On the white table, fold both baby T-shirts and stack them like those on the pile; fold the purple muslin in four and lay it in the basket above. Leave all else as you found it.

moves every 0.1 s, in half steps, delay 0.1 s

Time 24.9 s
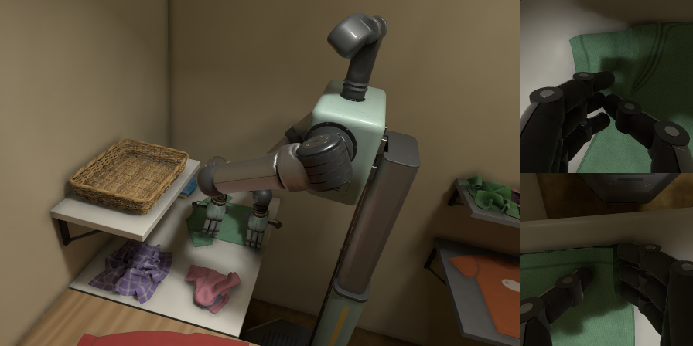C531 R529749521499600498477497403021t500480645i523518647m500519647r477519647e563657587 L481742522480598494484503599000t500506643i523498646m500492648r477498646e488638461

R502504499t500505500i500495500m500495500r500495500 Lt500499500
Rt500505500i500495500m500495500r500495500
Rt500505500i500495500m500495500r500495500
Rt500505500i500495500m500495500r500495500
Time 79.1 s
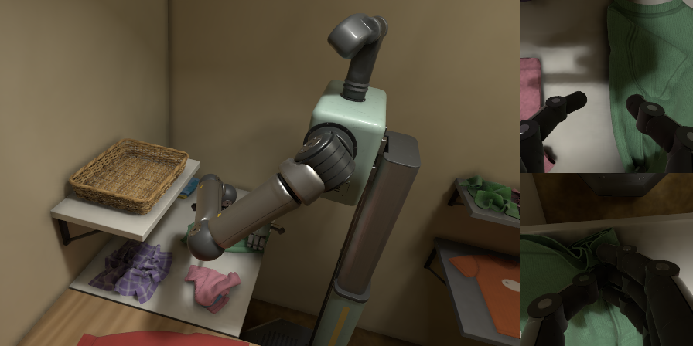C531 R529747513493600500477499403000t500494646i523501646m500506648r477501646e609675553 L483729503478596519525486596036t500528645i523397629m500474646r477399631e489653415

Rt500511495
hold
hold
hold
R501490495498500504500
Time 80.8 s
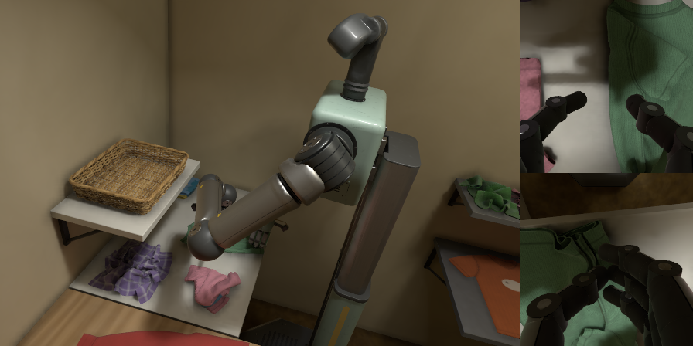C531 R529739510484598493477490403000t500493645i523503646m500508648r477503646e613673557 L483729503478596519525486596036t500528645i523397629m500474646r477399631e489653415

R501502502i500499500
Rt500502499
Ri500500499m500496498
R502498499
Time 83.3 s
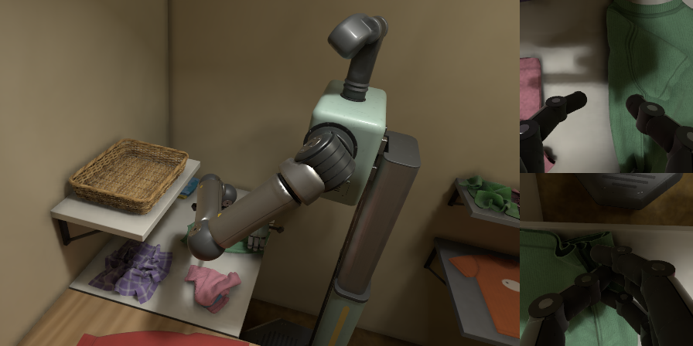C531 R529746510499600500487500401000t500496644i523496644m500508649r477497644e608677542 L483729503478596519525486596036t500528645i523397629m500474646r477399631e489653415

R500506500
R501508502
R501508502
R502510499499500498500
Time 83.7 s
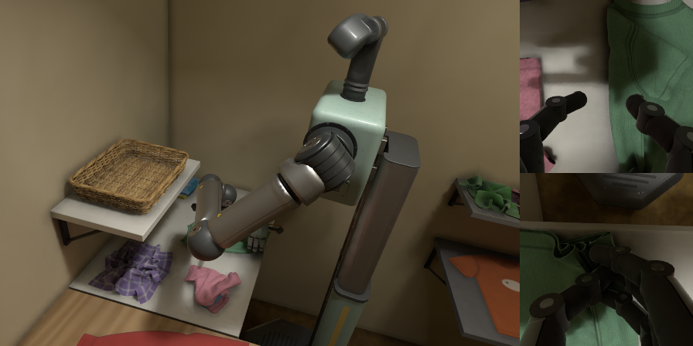C531 R529747510499600500487500401000t500497644i523495644m500509649r477496644e607677543 L483729503478596519525486596036t500528645i523397629m500474646r477399631e489653415

R502510499
R502510499
R502498499
hold
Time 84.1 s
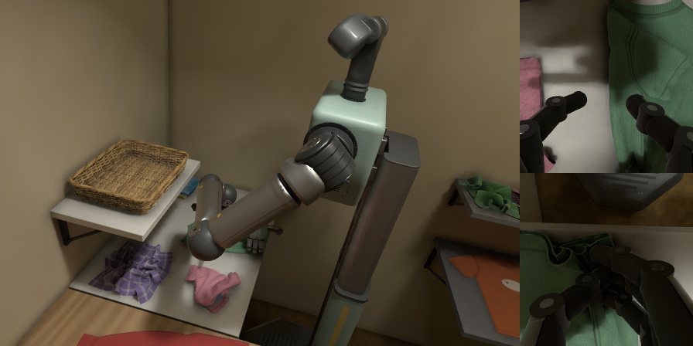C531 R528749510500600500487500401000t500497644i523495644m500508649r477496644e606677544 L483729503478596519525486596036t500528645i523397629m500474646r477399631e489653415

R503500501
hold
hold
hold
R501500495503504501500
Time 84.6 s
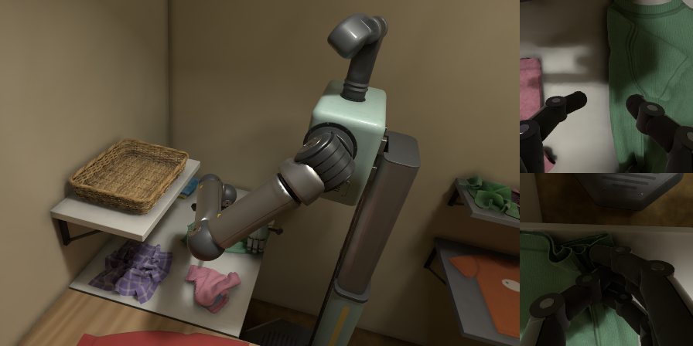C531 R528748510500600500487500401000t500497644i523495644m500509649r477496644e607677543 L483729503478596519525486596036t500528645i523397629m500474646r477399631e489653415

R499500487503508501500
R496500486500508500500
R495500484498508501500
R495500484500508500500
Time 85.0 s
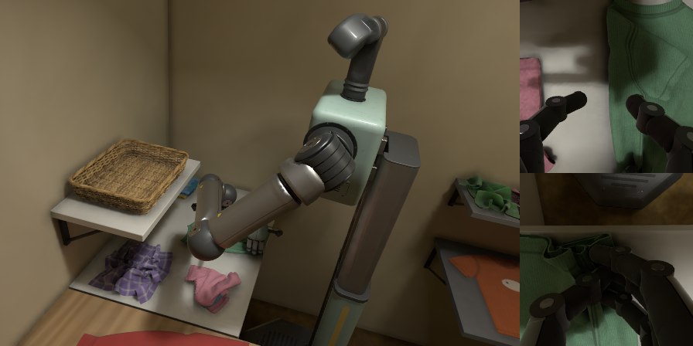C531 R528748508500600501483501401000t500497644i523495644m500509649r477496644e605677544 L483729503478596519525486596036t500528645i523397629m500474646r477399631e489653415

R498500485500506500500
R498500485500506500500
R498500485500508500500
R496500486500508500500
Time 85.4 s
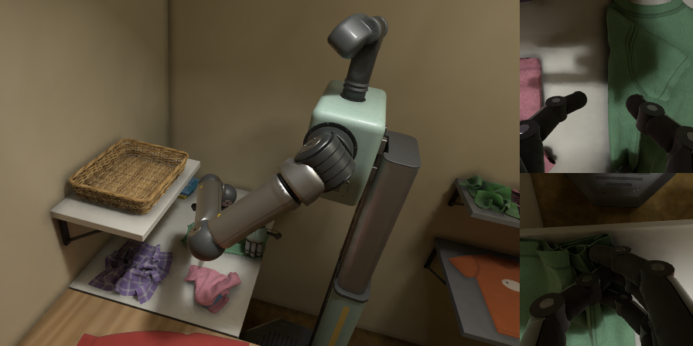C531 R527748505500600500478500403000t500497644i523495644m500509649r477496644e604678543 L483729503478596519525486596036t500528645i523397629m500474646r477399631e489653415

R495500484501506502500
R495500484501506502500
R496500486500508500500
R498500485500508500500
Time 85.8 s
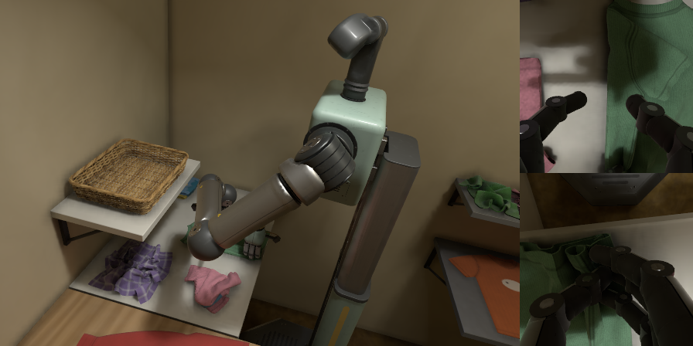C531 R526748502500600501473501404000t500497644i523495644m500509649r477496644e601678544 L483729503478596519525486596036t500528645i523397629m500474646r477399631e489653415

R499500487500506500500
R499500491500504500500
hold
hold
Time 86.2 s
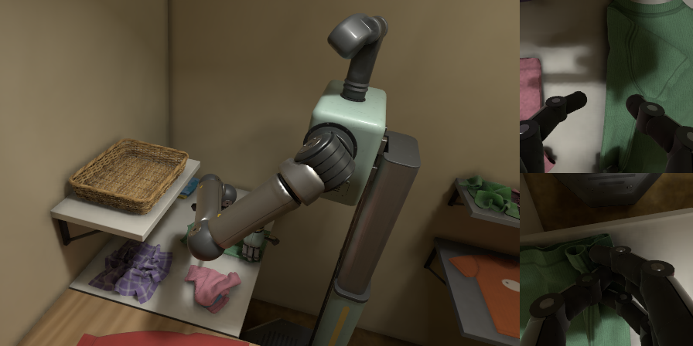C531 R525748499500600501468501405000t500497644i523495644m500509649r477496644e600678543 L483729503478596519525486596036t500528645i523397629m500474646r477399631e489653415

hold
hold
R502484503498494508500t500505497i500503501m500491496r500503501
R500468504497490518500t500493500i500515503m500502498r500515503
R501462506494488522500t500479501i500527503m500517500r500524503
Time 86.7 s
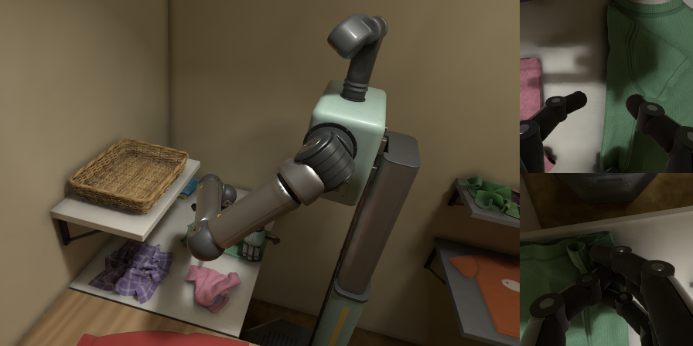C531 R525746500496600500470499405000t500496644i523497645m500509649r477498644e601678544 L483729502478596519525486596036t500528645i523397629m500474646r477399631e489653415

R500464512495486519500i500529502m500513499r500526502
R493476532500482512500t500479500i500521500m500516499r500520500
R484488553505478504500t500487500
R481492564507476500500
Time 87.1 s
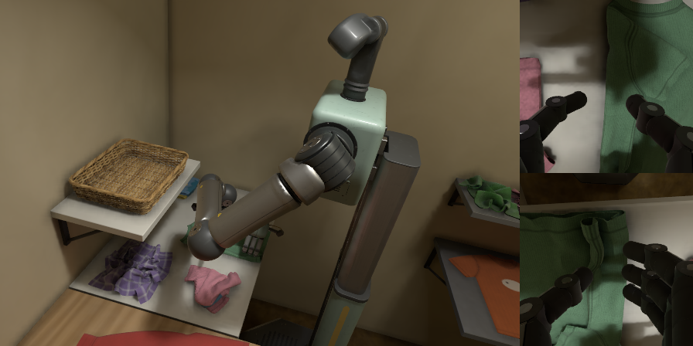C531 R523740505485599497482495402030t500476645i523525647m500524647r477524647e603676556 L483729503478596519525486596036t500528645i523397629m500474646r477399631e489653415

R482492566507474500500
R481494567508474502500
R480494565508474502500
R481494567510474501500
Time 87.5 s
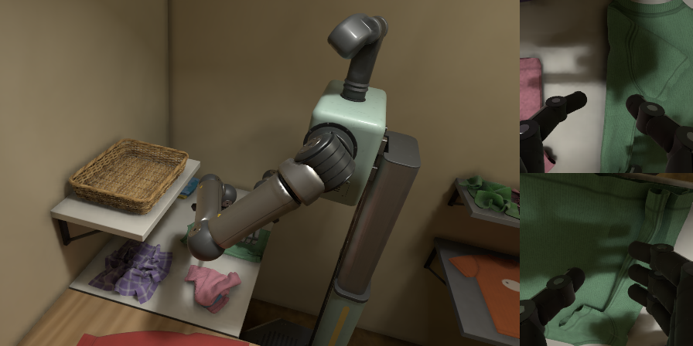C531 R519738519484599500502500400040t500471645i523528647m500528647r477528646e606676552 L483729502478596519525486596036t500528645i523397629m500474646r477399631e489653415

R482494566509476499500
R481492567507476500500
R484494560507478500500
R488496539505484501500
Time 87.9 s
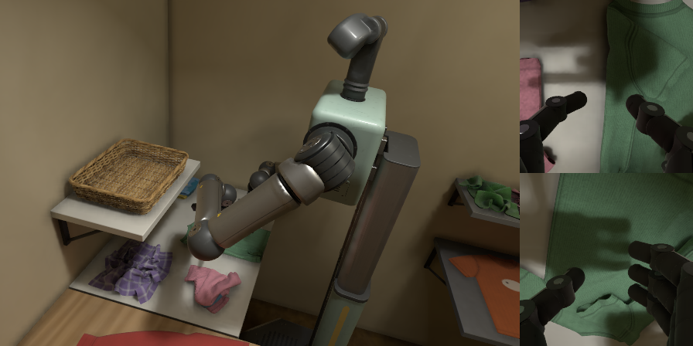C531 R515737534483599502520506402040t500470645i523528647m500528647r477528646e605677549 L483729503478596519525486596036t500528645i523397629m500474646r477399631e489653415

hold
R501498502
hold
Rr500501500
Rt500493502i500510502m500507502r500512503
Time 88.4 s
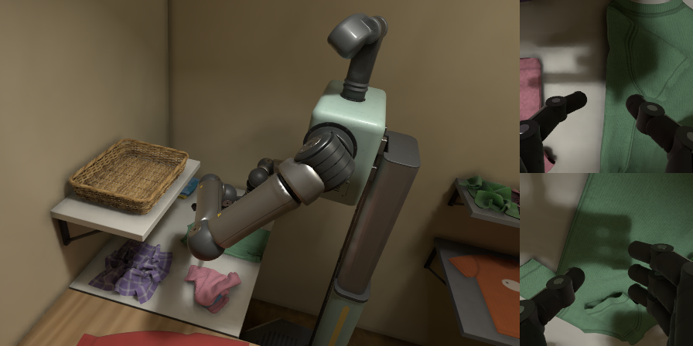C531 R514737537483598503525507403040t500470645i523528647m500528647r477528646e603677550 L483729503478596519525486596036t500528645i523397629m500474646r477399631e489653415

Rt500478504i500531503m500521503r500535502
Rt500463502i500559492m500535502r500553495
Rt500464499i500556486m500537498r500554486
Rt500471496i500538484m500527496r500541481
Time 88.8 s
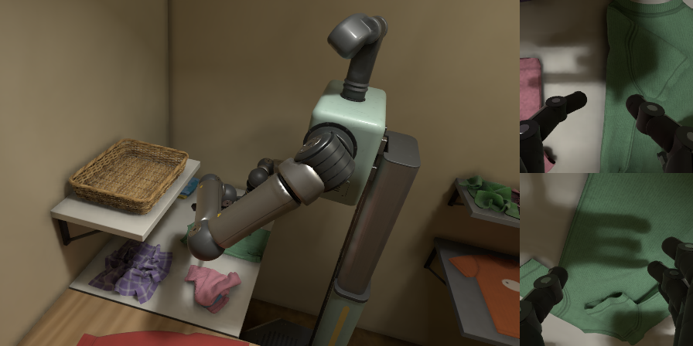C531 R514737537483598503525507403090t500447649i523570647m500554651r477569648e603677550 L483729503478596519525486596036t500528645i523397629m500474646r477399631e489653415

Ri500516490
Ri500512491r500513491
Ri500508494r500505496
R500498500t500500499i500506495m500498500r500503498 Lt500498500m500501500r500498498
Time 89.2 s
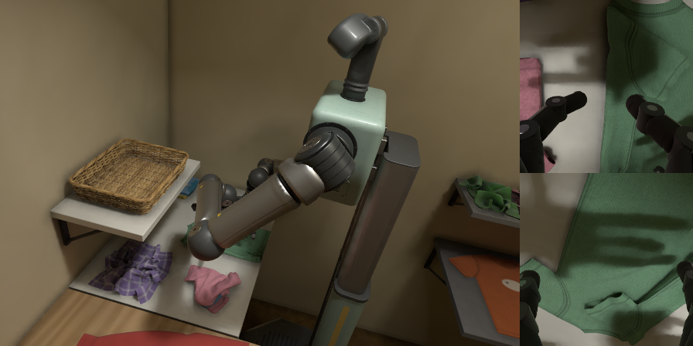C531 R514737537483598503525507403126t500426646i523599632m500574647r477601630e603677550 L483729503478596519525486596036t500528645i523397629m500474646r477399631e489653415

R494502513501494497500t500504499m500495500 Lt500497499i500501501m500504499r500499499
R486506524501486495500t500508500i500501499m500492500e477508465 Lt500492498i500503503m500512497r500501501
R482508529500484496500t500510500m500490500e474508459 Lt500499500i500501500m500501500r500498498
R485508530500484496500t500510500m500490500e473508465 L503500498500498500500r500497497
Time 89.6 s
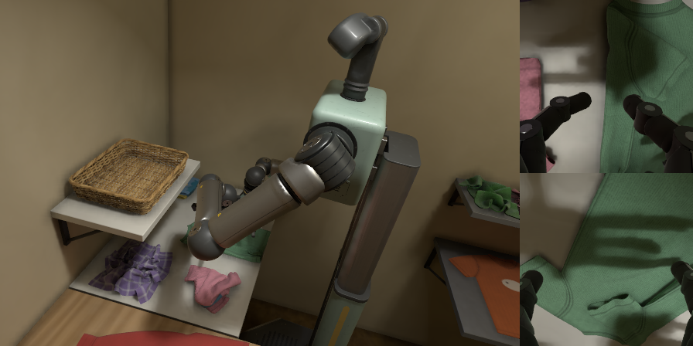C531 R511738541485599503531507405118t500431645i523603629m500567647r477603629e601678546 L483729503478596519525486596025t500524644i523398630m500481645r477400632e489653415

R483508531501484495500t500509500m500489500e469506470 L518500499502490496500i500498498
R483508531501484495500t500507499m500489499e466504478 L532502500503480494500i500498498r500496497
R483506531500484496500t500506499m500489499e465502483 L539504500504476491500
R485506530500484496500t500506499m500489500e466502489 L539506500504476491500r500498498
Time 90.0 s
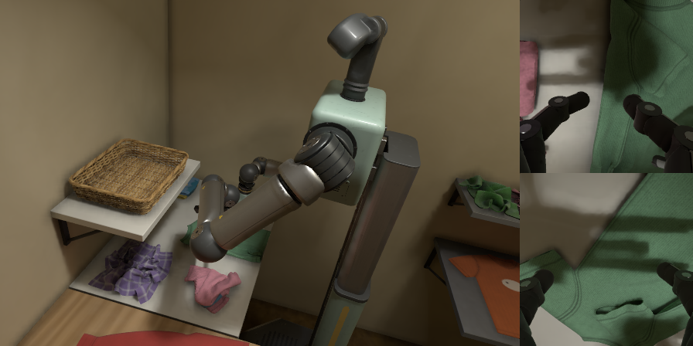C531 R508740548489599501543506410094t500441645i523603629m500553646r477602629e594679539 L488729503480596519515484598031t500525645i523401632m500477646r477399630e491654415

R483506531500484496500t500507500m500489501e466502497 L538506499504474491500
R483508531501484495500t500508500m500489501e466502501 L538504499504474491500i500497498
R483508531501484495500t500509500m500488500e469500506 L538504501505476493500
R484508532501484495500t500509500m500488500e469498511 L539504500505476493500i500496496
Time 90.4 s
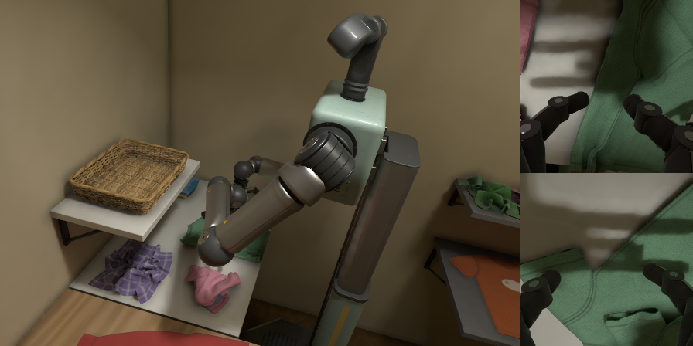C531 R504742554493600500554504416074t500448645i523603629m500540647r477602629e587679537 L496731503483597518495481598031t500525645i523401632m500476646r477398629e495659416

R484506532500484496500t500509500m500488500 L538504499504474491500i500497497
R483506531500484496500t500509500m500489500 L538504499504476491500
R483506531501484495500t500509500m500494500 L539506500504476491500
R484508532501484495500t500509500m500496500 L539506500504476491500
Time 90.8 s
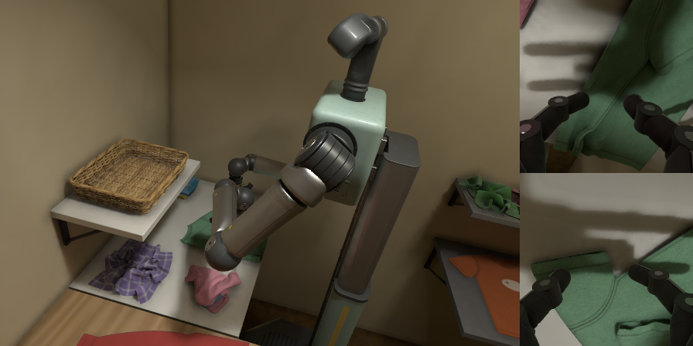C531 R500744561497600499564501423051t500458645i523603629m500527647r477602629e580679540 L504732503486597519475478595031t500525645i523398629m500476646r477398629e500662416

R484508532500484496500t500511500 L538504499505476493500
R486506529500486496500t500512500e476492526 L534504499505476493500
R491502517501490497500t500503499i500499501m500494498e488496511 L522502499
Rt500511497i500496504m500481494r500497502e497500506 L511500498501496497500
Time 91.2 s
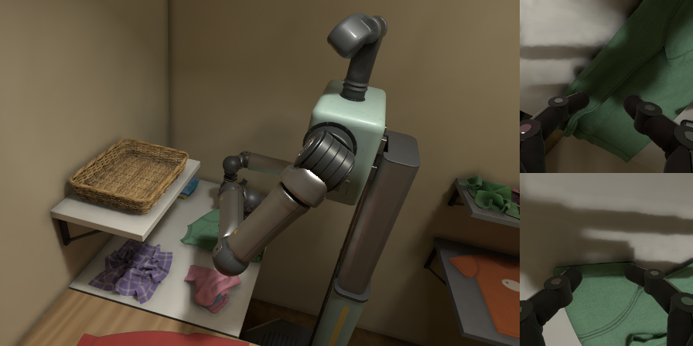C531 R496746568501600499572499430037t500469645i523603629m500524647r477602629e573677546 L511733503489597520458478588031t500525645i523398629m500476646r477398629e505666416

R502498499t500503500i500500501m500501500r500500499
Rt500502500m500502501r500501499
Rt500501501m500510503 L500498500
Ri500501499 Le480488505
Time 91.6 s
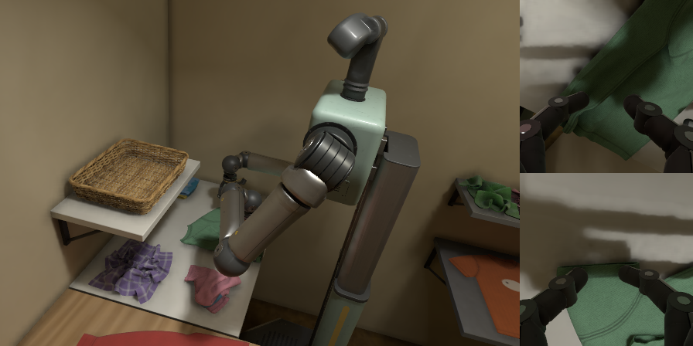C531 R496746568501600499572499431029t500473644i523601630m500520646r477602629e573677547 L512733503489598520458478588031t500525645i523398629m500476646r477398629e506666416

Le457472509
Ri500502498 Le445462513
Le446460515
L501498497500500500500e447456519
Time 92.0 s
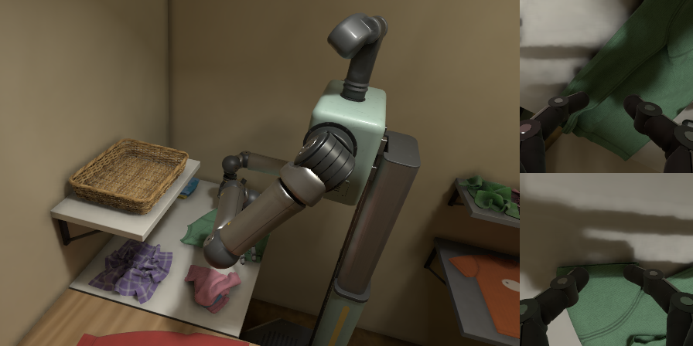C531 R496746568501600499572499431031t500474645i523601631m500523647r477603629e573677547 L512733503489597520458478588031t500525645i523398629m500476646r477398629e499662417

Le449454523
Le454454524
L504498500500496500500e462460526
R503498498 L518502499501488497500e479476519
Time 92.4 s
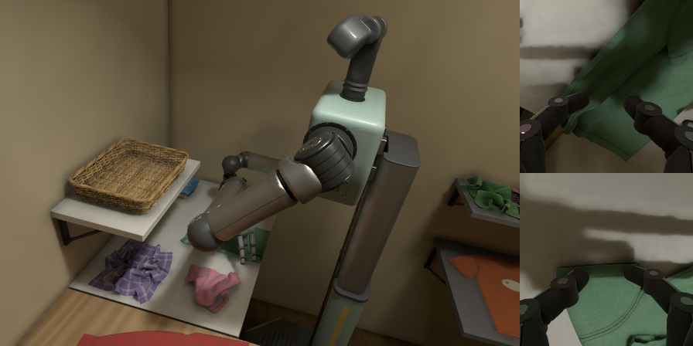C531 R496746568501600499572499431031t500475645i523601631m500524647r477603629e573677546 L512733503489597520457478588031t500525645i523398629m500476646r477398629e488652422

L530506504502480492500e501502513
L534508522501476490500
L533510537499474491500
L530512545499476491500
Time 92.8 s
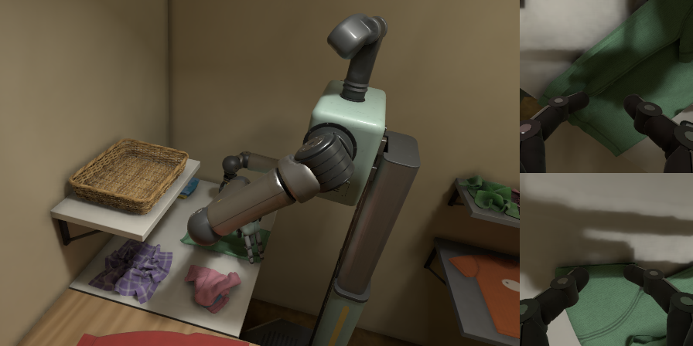C531 R496746568501600499572499431031t500475645i523601631m500524647r477603629e573678546 L518735506492598519443480580031t500525645i523398629m500476646r477398629e487651427

L531512546499476491500
L530512545499474491500
L529512543499474491500
L532512544499476491500
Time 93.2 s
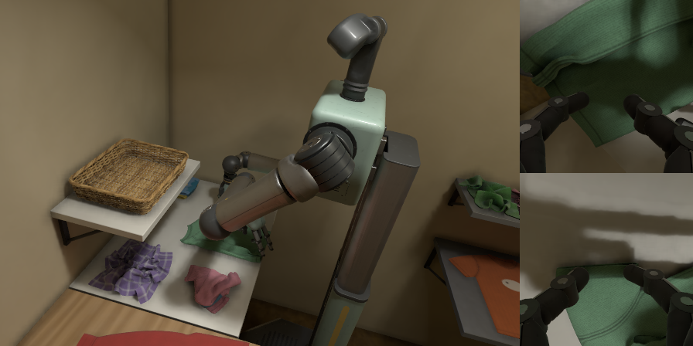C531 R496746568501600499572499431031t500475645i523601631m500524647r477603629e573678546 L524738516495598517428485567031t500525645i523398629m500476646r477398629e493656437

L530510545501476490500
L530512545501474490500
L529512543500474493500
L530512545500476493500
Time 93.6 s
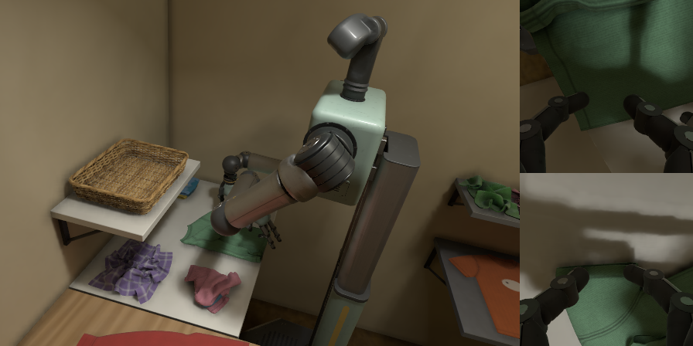C531 R496746568501600499572499431031t500475645i523601631m500524647r477603629e573678546 L530741526499599516415491552031t500525645i523398629m500476646r477398629e500659446

L530512545499476491500
L532512544501476490500e545516530
L531512542501476490500
L531512542499474491500
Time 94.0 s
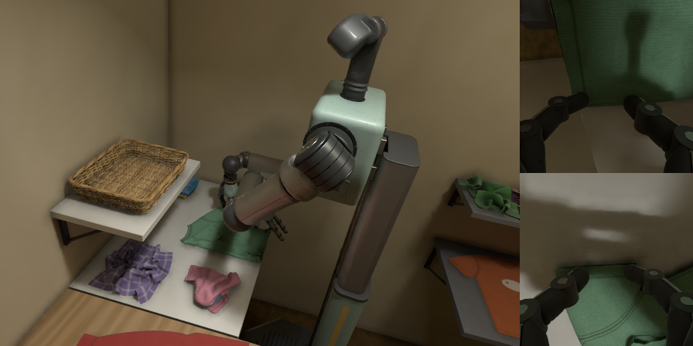C531 R496746568501600499572499431031t500475645i523601631m500524647r477603629e573678546 L537744536503599516407497536031t500525645i523398629m500476646r477398629e509662454

L526510538500478493500
L516504521500488496500
hold
hold
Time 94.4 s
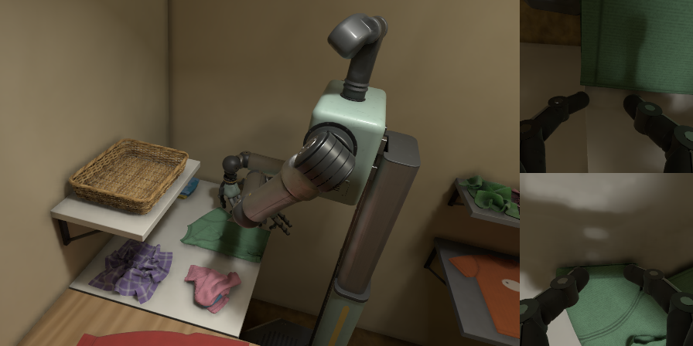C531 R496746568501600499572499431031t500475645i523601631m500524647r477603629e573677546 L541746543505599515403502524031t500525645i523398629m500476646r477398629e515663460

hold
hold
R501496497
hold
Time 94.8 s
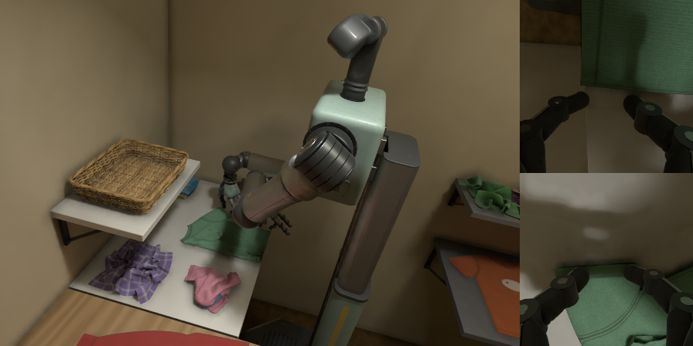C531 R496746568501600499572499431031t500475645i523601631m500524647r477603629e573677546 L541746543505599516403502524031t500525645i523398629m500476646r477398629e515663460

R501496497
hold
hold
R495504496 L493504495502500499500
R488510495497500499500 L484510493
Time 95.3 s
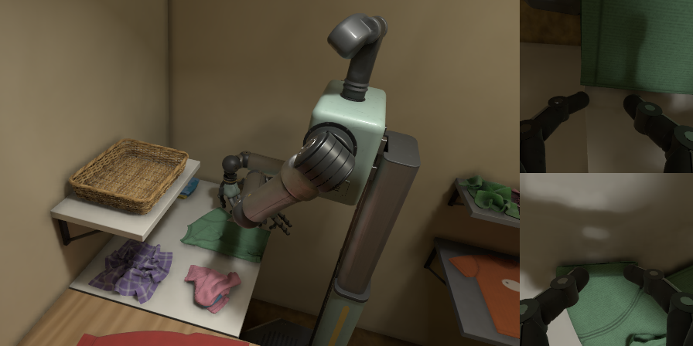C531 R496746568501600499572499431031t500475645i523601631m500524647r477603629e573678546 L541746543506599516403502524031t500525645i523398629m500476646r477398629e515663460

R486512496 L482514492501500497500
R486510496499502498500 L483512491
R492506498 L490506494502500499500
R499500498500500500500
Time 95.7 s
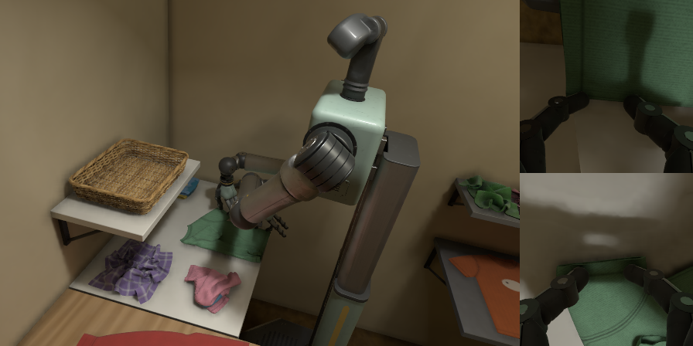C531 R493749567502600498572497431031t500475645i523601631m500524647r477603629e571677549 L537749542507598516403503524031t500525645i523398629m500476646r477398629e513663458

R503498498
hold
L501500497
Rt500499501
R501500497 L501500497
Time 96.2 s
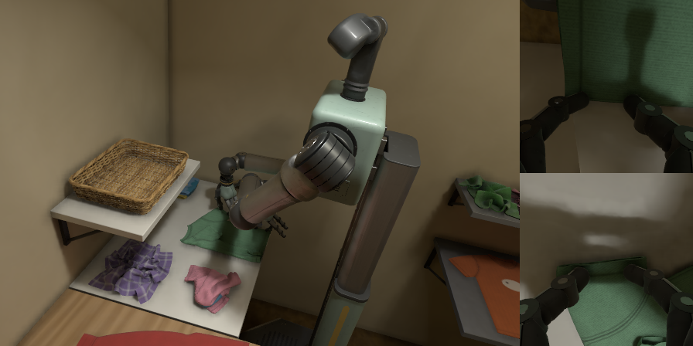C531 R493749568502600498572497431031t500475645i523601631m500524647r477603629e570676550 L537749542507598517403503524031t500525645i523398629m500476646r477398629e513663457

L502502499
R502502496 L502504499
Rt500498500 L502504499
R502504496 L502502499
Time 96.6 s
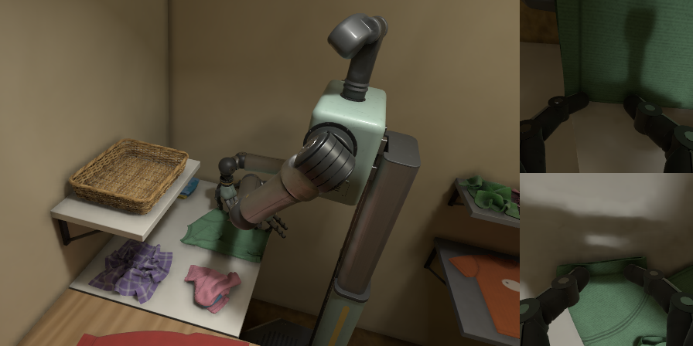C531 R493749567502600498572497431031t500475645i523601631m500524647r477603629e571676550 L537750542507598517403503524031t500525645i523398629m500476646r477398629e513663458

L502504499
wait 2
Rt500498501
Lt500501501
L501504497
Lt500502501
hold
R502504499t500497501
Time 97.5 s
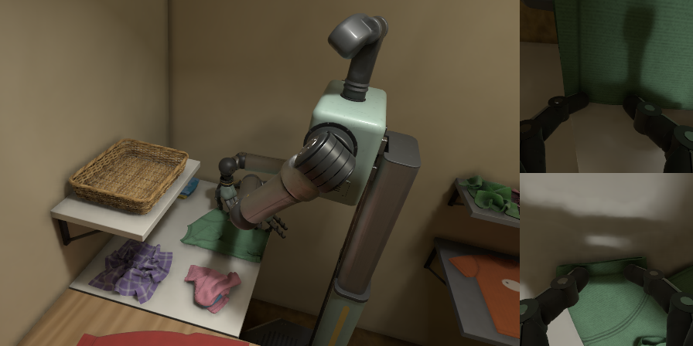C531 R493749568501600498572498431031t500475645i523601631m500524647r477603629e571676550 L537750542506598517403502524030t500525645i523398629m500476646r477398629e513663458

hold
Rt500502501i500502498m500496500 Lt500498500m500503500
Rt500504501m500494500 Lt500496500m500504500
Rt500504500
Rt500505500m500494500 Lt500496500m500504500
R504504495t500505500m500494500 Lt500496500m500504500
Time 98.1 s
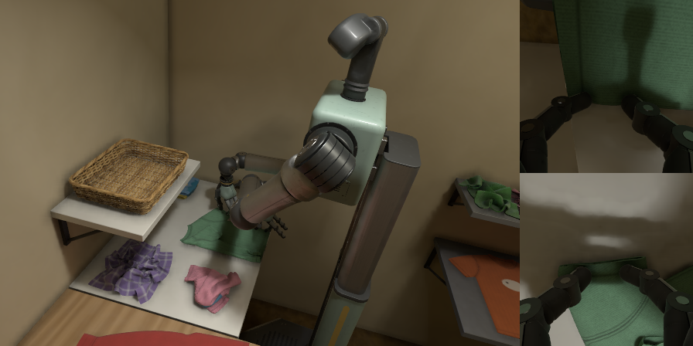C531 R493749568501600498572498431024t500478645i523601631m500519647r477603629e571676551 L537750542506598517403502524025t500523644i523398629m500479646r477398629e513663458

Rt500505500m500494500 Lm500504500
R504502495t500504500m500494499 Lt500497500m500504500
Rt500504500m500494499 Lt500497501m500504501
R502504496t500504501m500494500 Lt500497501m500504500
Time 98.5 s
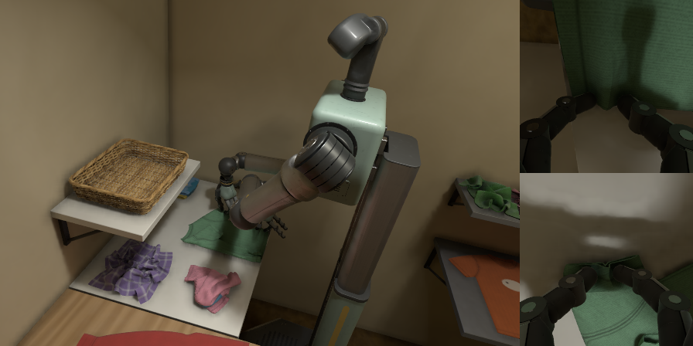C531 R493749568502600498572498431012t500483644i523601631m500513647r477603629e571676550 L537750542506598517403502524018t500519644i523398629m500484646r477398629e513663458

Rt500504501 Lt500497501m500505500
Rt500504501m500495500 Lt500496501m500505500
Rt500504500m500494499 Lt500496500m500505500
Rt500505500m500494499 Lt500495500m500505500
